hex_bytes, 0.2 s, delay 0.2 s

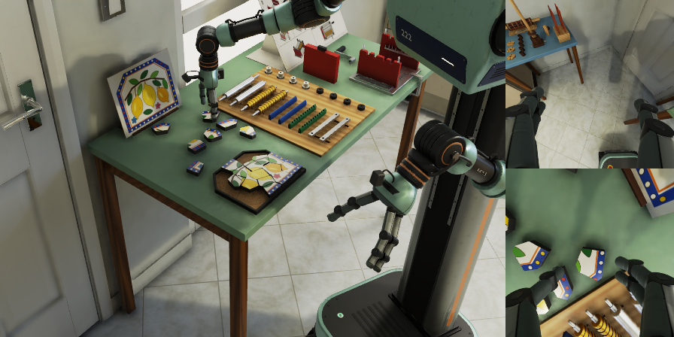R -119 1084 1655, 0 100 0, -29 0 96, 74, tips 0 -46 146, 12 45 147, -12 45 147. L 206 832 827, -63 70 -34, -41 8 91, 126, tips 0 75 145, 12 -74 147, -12 -74 147. Base. Camera 1130, 1 63 78, 100 -2 0

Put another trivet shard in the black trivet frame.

7FC7FB86B80080080080C8008248008007E28008007E0800800800800800800800000800800800800800800800800800800800800
